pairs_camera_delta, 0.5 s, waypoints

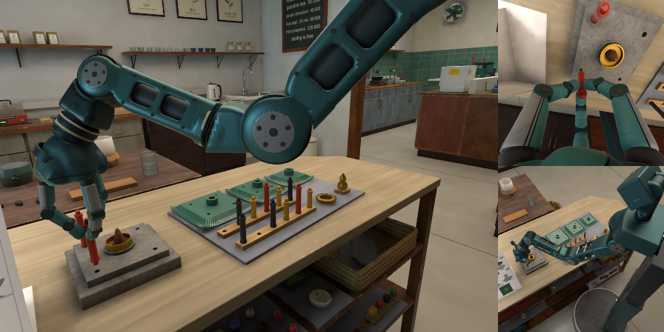R -268 104 491, 4 95 30, 93 -15 34, 9, tips 0 -12 152, 12 7 152, -11 6 152. Base. Camera 360, -4 -95 -30

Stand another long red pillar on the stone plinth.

position x=+1 y=+20 z=+6 grip=-9 thumb thumb_x=+0 thumb_y=+9 thumb_z=-5 index index_x=-12 index_y=-7 index_z=-7 middle middle_x=+13 middle_y=-7 middle_z=-8 | base forward=+0 left=+0 turn_left=+0.0
